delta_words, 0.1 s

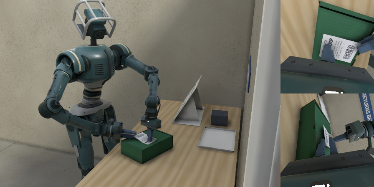R -39 670 1446, 98 19 7, 20 -97 -15, 14. L 49 676 1403, -5 100 -7, -71 1 70, 0. Base. Camera 768, 0 28 96, 100 1 0

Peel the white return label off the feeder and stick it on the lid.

R left 4 away 1 tipaway 0 L right 1 down 11 away 1 tipaway 0 open 1 B500500500
